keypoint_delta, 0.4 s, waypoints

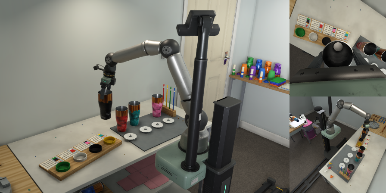R -221 632 1577, -20 98 5, 24 0 97, 85. Base. Camera 986, 1 38 93, 100 -2 0

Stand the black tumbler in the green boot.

R414500378505500507494501489
